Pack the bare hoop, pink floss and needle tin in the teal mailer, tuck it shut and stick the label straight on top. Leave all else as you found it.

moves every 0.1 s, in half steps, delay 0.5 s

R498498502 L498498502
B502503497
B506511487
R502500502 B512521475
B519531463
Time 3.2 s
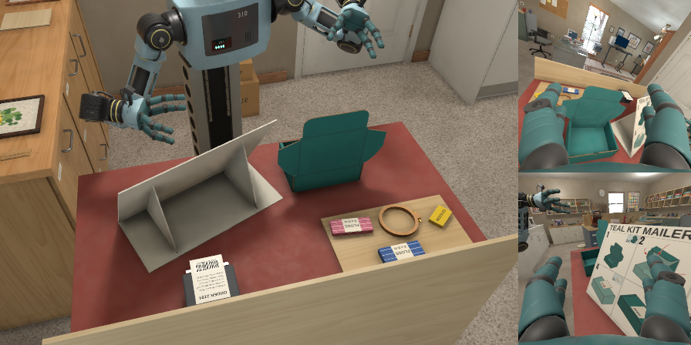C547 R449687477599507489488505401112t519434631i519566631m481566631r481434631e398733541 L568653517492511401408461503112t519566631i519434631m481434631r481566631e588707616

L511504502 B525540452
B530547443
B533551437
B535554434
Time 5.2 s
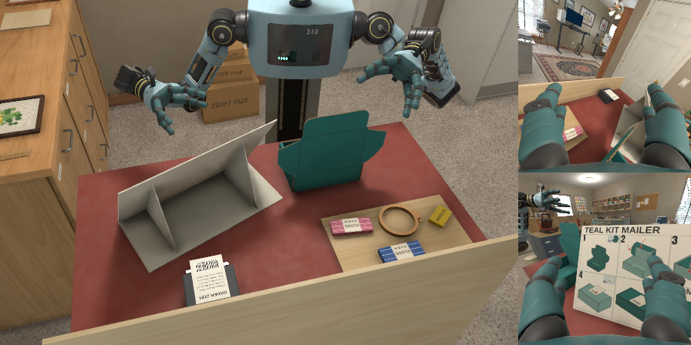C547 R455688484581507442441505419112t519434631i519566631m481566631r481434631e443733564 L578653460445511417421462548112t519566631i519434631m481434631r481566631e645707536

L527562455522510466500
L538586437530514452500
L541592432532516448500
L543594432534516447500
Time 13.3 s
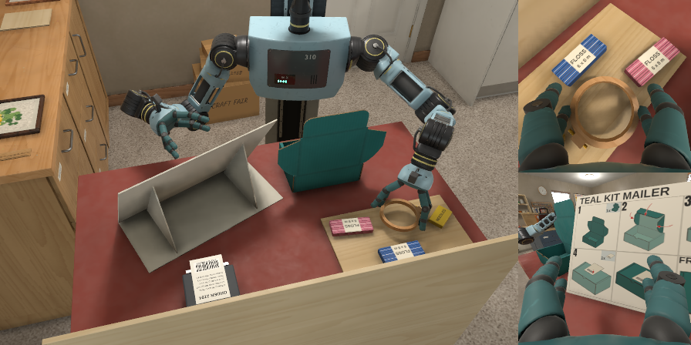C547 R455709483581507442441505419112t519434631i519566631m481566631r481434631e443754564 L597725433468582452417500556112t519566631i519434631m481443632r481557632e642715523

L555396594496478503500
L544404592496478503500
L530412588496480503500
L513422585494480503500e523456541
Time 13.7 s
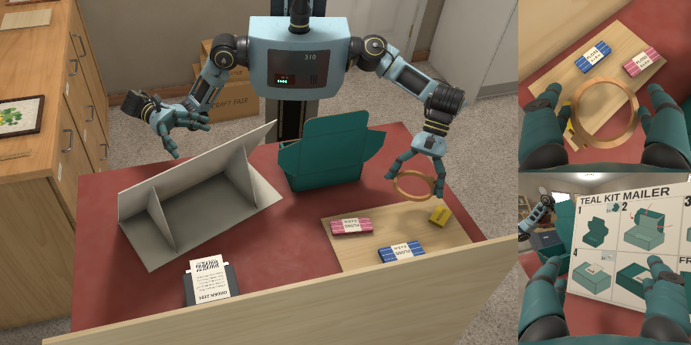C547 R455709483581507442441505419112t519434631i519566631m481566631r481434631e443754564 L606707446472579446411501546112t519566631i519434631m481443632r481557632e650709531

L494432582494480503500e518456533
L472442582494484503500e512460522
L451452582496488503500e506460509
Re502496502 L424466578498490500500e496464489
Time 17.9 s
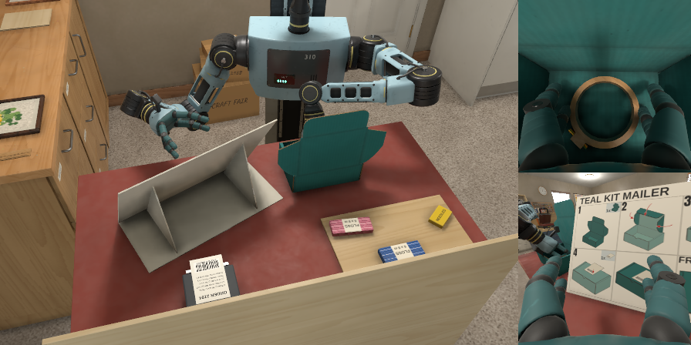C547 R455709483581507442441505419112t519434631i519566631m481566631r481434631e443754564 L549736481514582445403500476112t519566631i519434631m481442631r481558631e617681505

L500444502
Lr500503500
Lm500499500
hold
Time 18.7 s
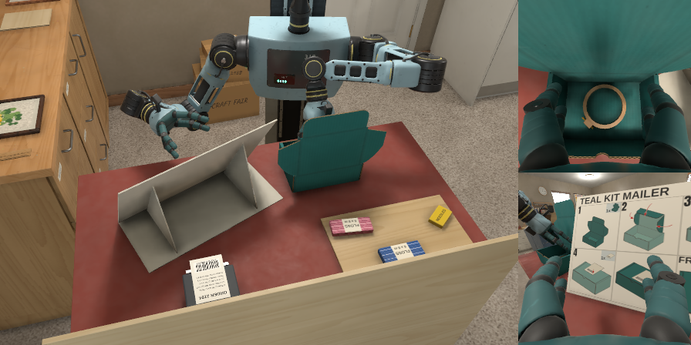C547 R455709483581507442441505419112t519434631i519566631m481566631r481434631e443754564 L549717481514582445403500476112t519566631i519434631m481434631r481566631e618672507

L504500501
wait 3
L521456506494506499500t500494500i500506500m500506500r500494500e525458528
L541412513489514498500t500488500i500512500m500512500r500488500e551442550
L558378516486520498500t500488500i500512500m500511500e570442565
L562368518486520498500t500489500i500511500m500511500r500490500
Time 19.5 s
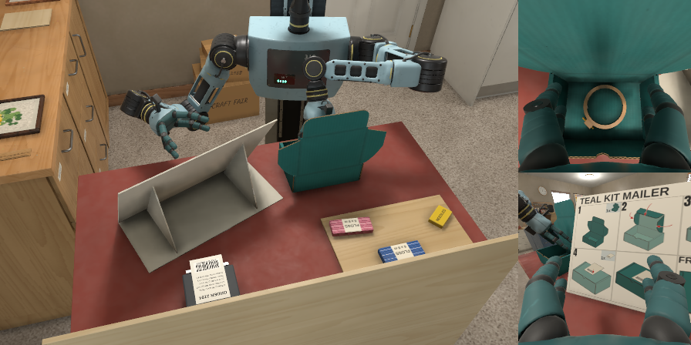C547 R455709483581507442441505419112t519434631i519566631m481566631r481434631e443754564 L549717481514582445403500476112t519566631i519434631m481434631r481566631e618672507

L560370506486520498500t500489500i500511500m500511500r500490500
L556374494485522496500t500489500i500511500m500511500r500490500
L548380475489528496500t500489500i500511500m500510500r500490500
L543386456497538496500t500496500i500504500m500509500r500490500
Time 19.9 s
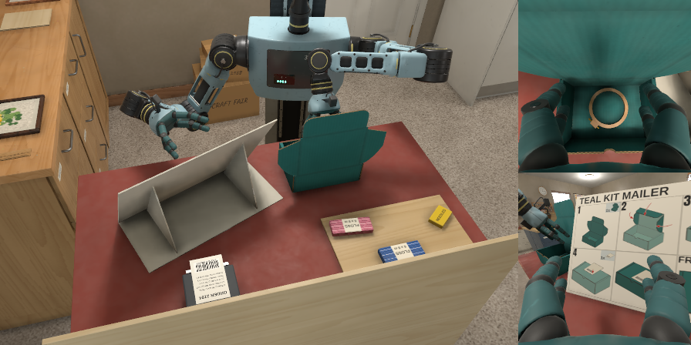C547 R455709483581507442441505419112t519434631i519566631m481566631r481434631e443754564 L554706482511579440402500482096t519555631i519444631m481444632r481557632e624665514

L535394433506548497500t500496500i500504500m500503500r500497500
L530404414510554496500i500504500m500504500r500497500
L523422397513558496500t500497500m500504500r500497500
L515444390514562498500t500489499i500516498m500517498r500484498
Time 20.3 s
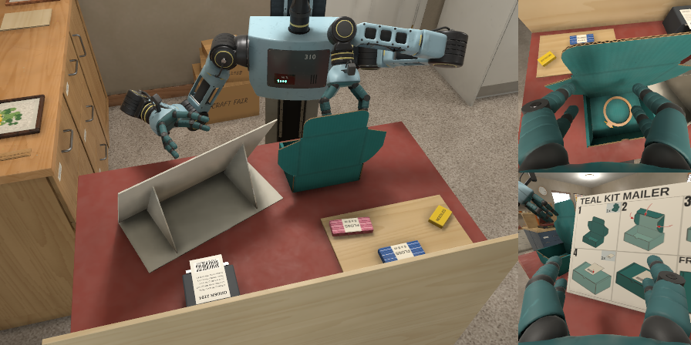C547 R455709483581507442441505419112t519434631i519566631m481566631r481434631e443754564 L563685481503574433400500495070t519542631i519456631m481455632r481546632e635663523

L509478389514562498500t500497499i500504499m500504499r500497499
L502510396510562498500t500503500i500498500m500497500r500501500
L499540411506560499500r500506500
L495562424500558500500
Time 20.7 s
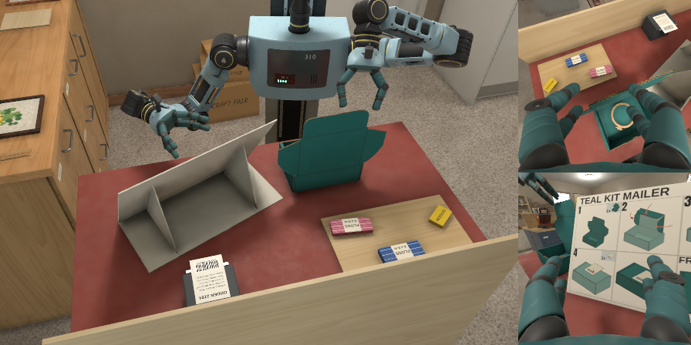C547 R455709483581507442441505419112t519434631i519566631m481566631r481434631e443754564 L567668469486578439403502524062t519538631i519460631m481461632r481541632e637664524

L493582436498558500500t500501500
L490598441498558500500
L486614446498558502500
L485626446498558502500
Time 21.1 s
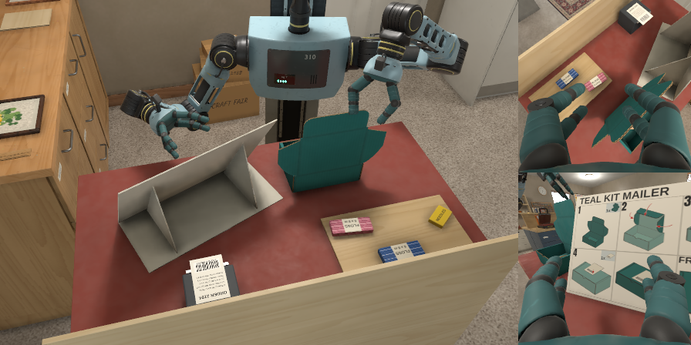C547 R455709483581507442441505419112t519434631i519566631m481566631r481434631e443754564 L568667451468583455418500557058t519537631i519463631m481464631r481537631e632667517

L485634450498558502500
L485638450498558502500
L483640450498558502500
L484632452498554500500
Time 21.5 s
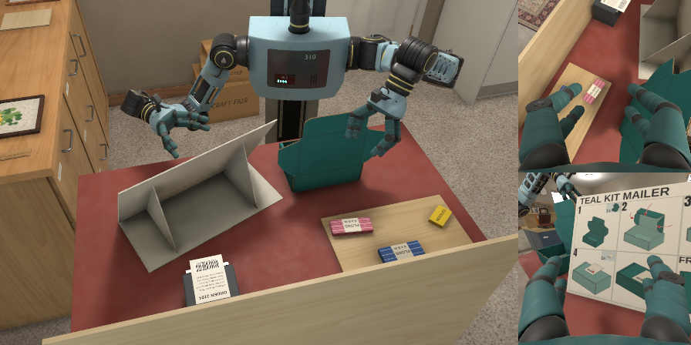C547 R455709483581507442441505419112t519434631i519566631m481566631r481434631e443754564 L566682441455583468442499581061t519538631i519462631m481462631r481538631e629676512

L488594468498538500500
L493550485498520500500
L500516498
hold
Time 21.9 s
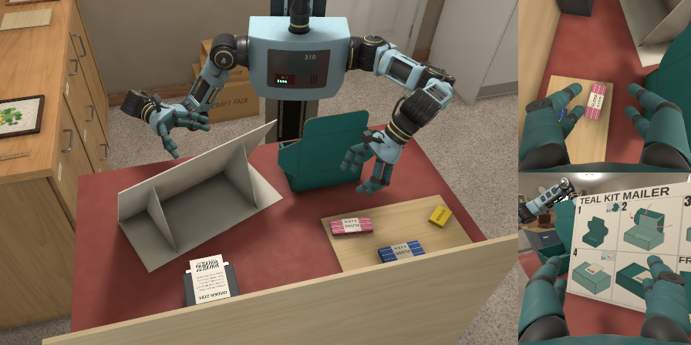C547 R455709483581507442441505419112t519434631i519566631m481566631r481434631e443754564 L563705432445582485472499596061t519538631i519462631m481462631r481539631e623686506

hold
hold
L502532502
L507562503
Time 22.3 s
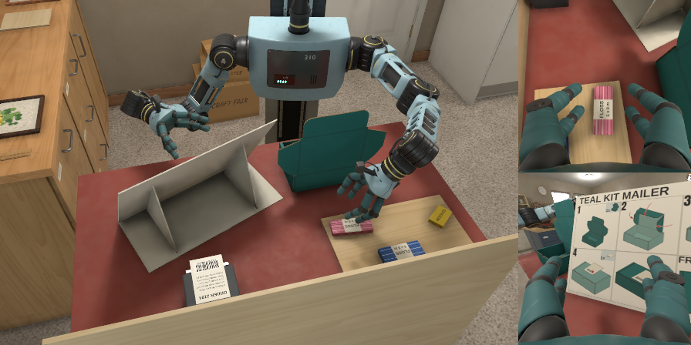C547 R455709483581507442441505419112t519434631i519566631m481566631r481434631e443754564 L561717428443582495489499599061t519538631i519462631m481462631r481539631e615690503

L509580503
L507578503
L505566503
L503554504
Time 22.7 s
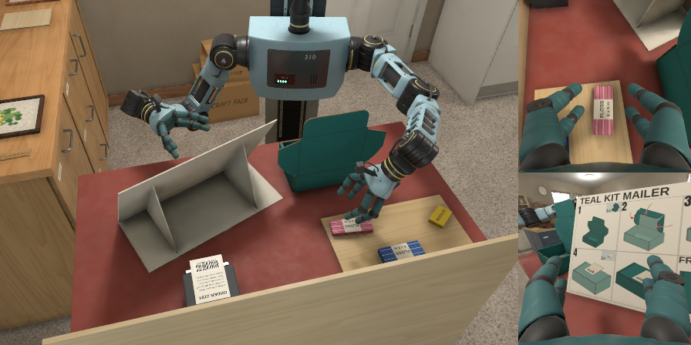C547 R455709483581507442441505419112t519434631i519566631m481566631r481434631e443754564 L561718428443582494489499599061t519538631i519462631m481462631r481539631e615691503

L501534504
hold
hold
L502502502
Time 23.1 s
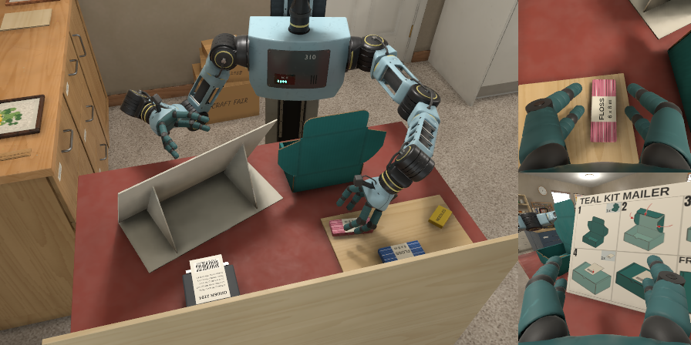C547 R455709483581507442441505419112t519434631i519566631m481566631r481434631e443754564 L562731428443582494489499599061t519538631i519462631m481462631r481539631e618697503

hold
hold
hold
Lr500486500
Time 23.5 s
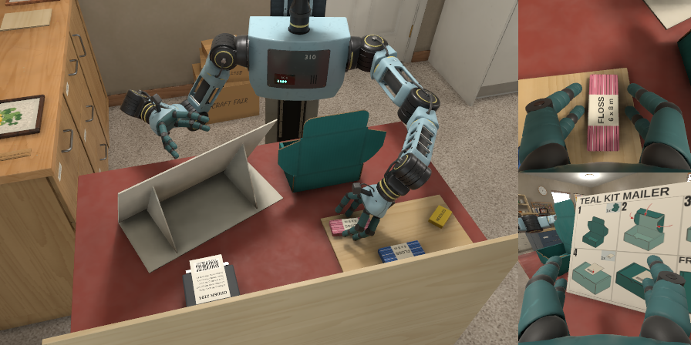C547 R455709483581507442441505419112t519434631i519566631m481566631r481434631e443754564 L562735428443582494489500599061t519538631i519462631m481461631r481539631e618699504

Lm500508500r500488501
Lm500514500r500489501
Lr500489500
Lr500488500
Lr500488500
L500502502r500487499
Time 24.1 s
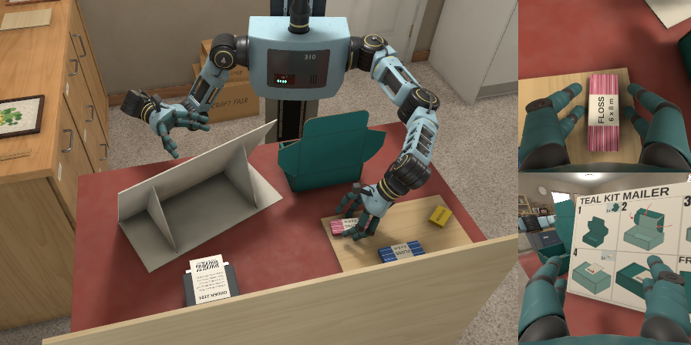C547 R455709483581507442441505419112t519434631i519566631m481566631r481434631e443754564 L562735428443582494489500599061t519538631i519462631m481462631r481530631e618699504

Lr500488498
Lm500508499
hold
hold
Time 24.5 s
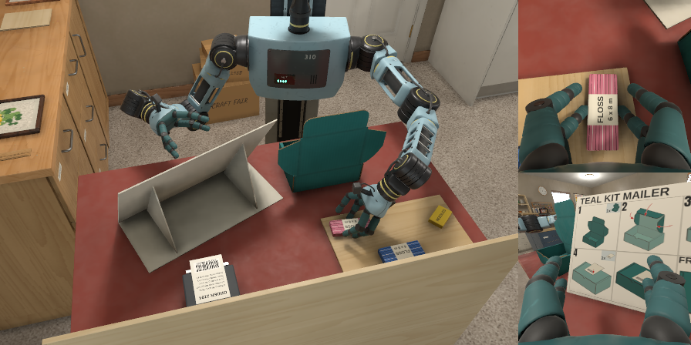C547 R455709483581507442441505419112t519434631i519566631m481566631r481434631e443754564 L563735428443582494489500599061t519538631i519462631m481468632r481525633e618699504

L500472500
L498438502498498498500
L496400513500488498500m500509499
L493378528501478494500r500489498
L491364540505466491500
L488358547506458489500
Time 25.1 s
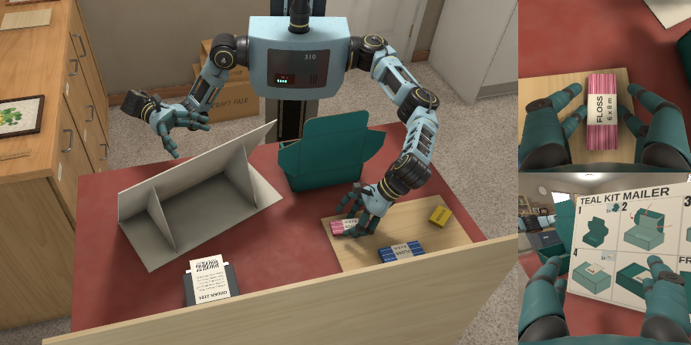C547 R455709483581507442441505419112t519434631i519566631m481566631r481434631e443754564 L563735428443582494489499599061t519538631i519462631m481468632r481525633e618699504

L487354551508454488500
L485354553508452486500r499489499
L486356557508452486500e484412513
L486362557508450486500e474410517
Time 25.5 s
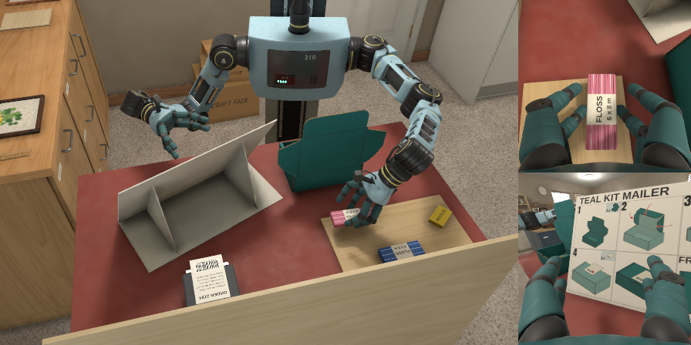C547 R455709483581507442441505419112t519434631i519566631m481566631r481434631e443754564 L562719430446583490481499598061t519538631i519462631m481467632r481524633e621691505

L486372561508450486500
L485386564508450486500
L484400570506452489500
L483412578501452492500
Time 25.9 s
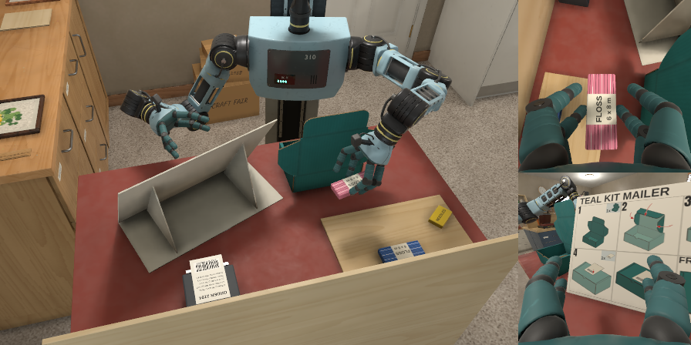C547 R455709483581507442441505419112t519434631i519566631m481566631r481434631e443754564 L560696438456588480455498589061t519538631i519462631m481467632r481524634e622678507

L482428596490452500500
L480446617479452508500
L479476634470452513500
L478508640466452516500
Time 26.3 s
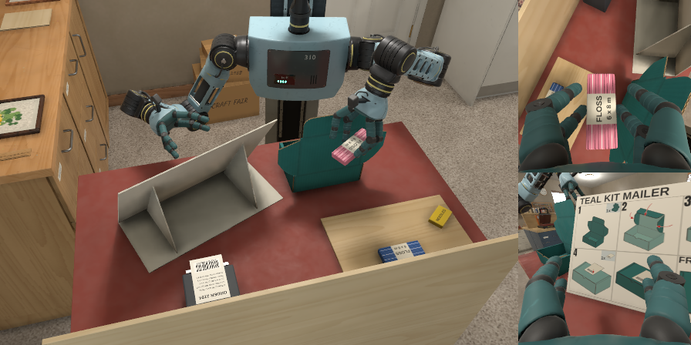C547 R455709483581507442441505419112t519434631i519566631m481566631r481434631e443754564 L557675448470592473432499573061t519538631i519462631m481467632r481524635e617665510

L479540627467454518500
L480564609471454517500
L483584580482458511500
L487598555493458507500e492492499
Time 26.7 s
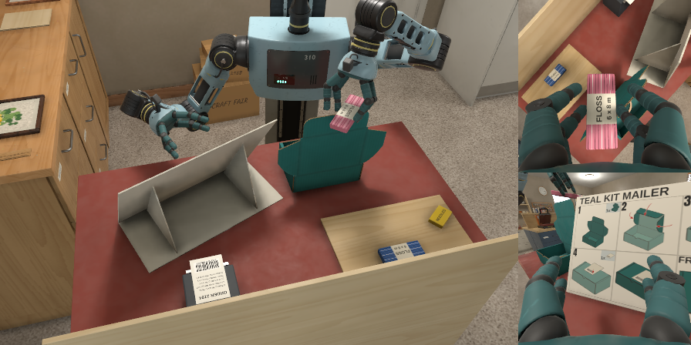C547 R455709483581507442441505419112t519434631i519566631m481566631r481434631e443754564 L554663463479589460414503551061t519538631i519462631m481467632r481524635e622658516

L491610528505460503500e479498485
L495622505511460502500e473508474
L498634488512462500500e470522465
L499642474512462500500
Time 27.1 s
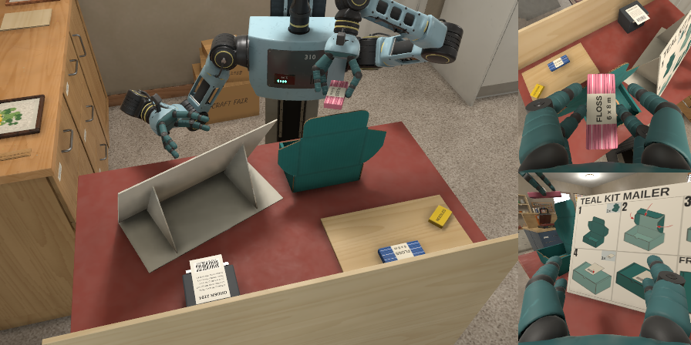C547 R455709483581507442441505419112t519434631i519566631m481566631r481434631e443754564 L550669483486577438403502524061t519538631i519462631m481467632r481524635e628657521

L500648467512462500500
L500640467512464500500
L502600479508474501500
L503554491
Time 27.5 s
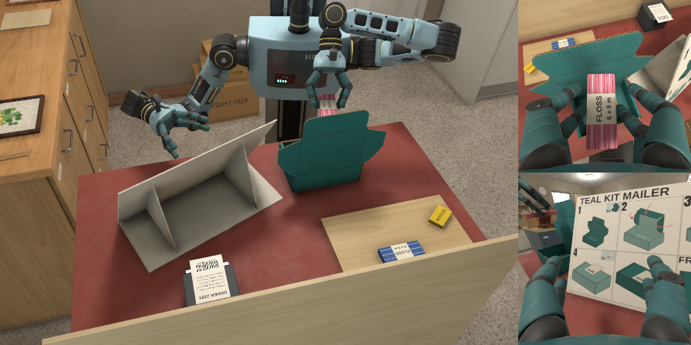C547 R455709483581507442441505419112t519434631i519566631m481566631r481434631e443754564 L549688487499577436400499501061t519538631i519462631m481467632r481524635e624658518

hold
hold
hold
hold
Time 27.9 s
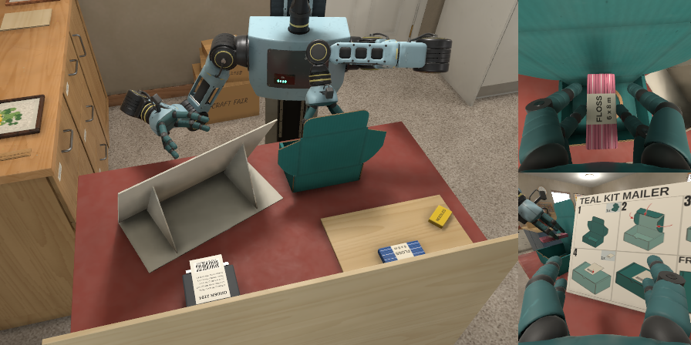C547 R455709483581507442441505419112t519434631i519566631m481566631r481434631e443754564 L549712482512582443402500479061t519538631i519462631m481467632r481524635e618665511

L500530502
L499558506
L497576507
L497574507
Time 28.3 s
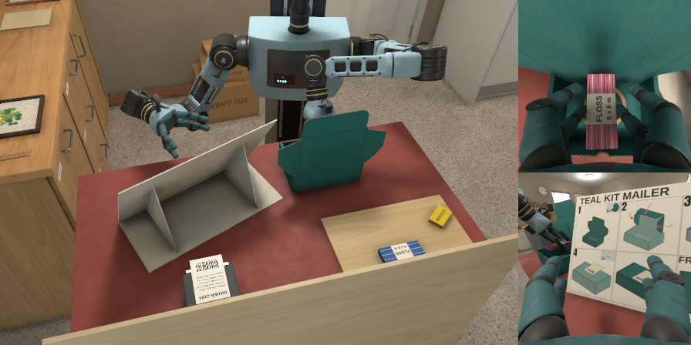C547 R455709483581507442441505419112t519434631i519566631m481566631r481434631e443754564 L549716481514582445403500476061t519538631i519462631m481467632r481524635e618666510

L499562504
L501552504
L501534504
hold
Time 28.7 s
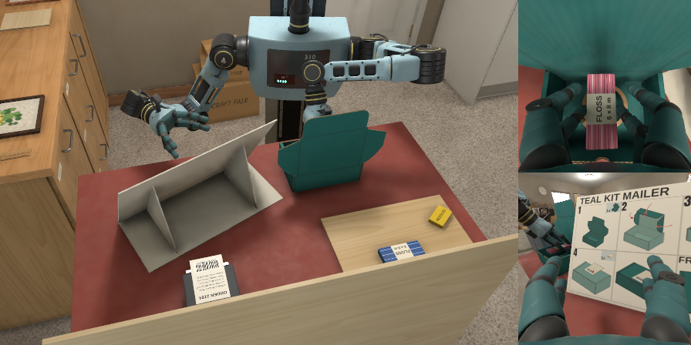C547 R455709483581507442441505419112t519434631i519566631m481566631r481434631e443754564 L549723481514582445403501476061t519538631i519462631m481467632r481524635e617669508

hold
hold
hold
Lm500505499r500495499
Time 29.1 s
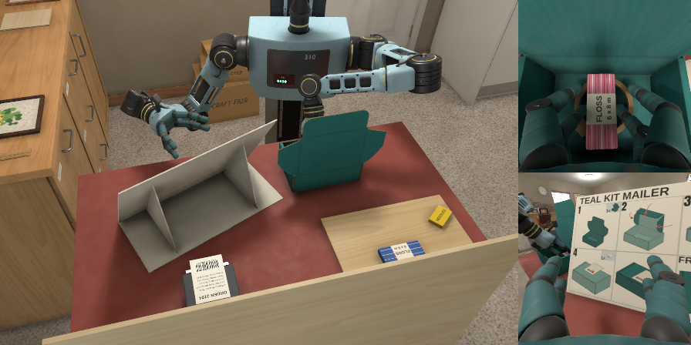C547 R455709483581507442441505419112t519434631i519566631m481566631r481434631e443754564 L548733482514582445403500476061t519538631i519462631m481467632r481524635e615673506

Lm500501500r500501500
L502500502t500502500i500498500m500498500r500502500
Lt500505500i500495500m500496500r500504499
Lt500511500i500489500m500488499r500513497
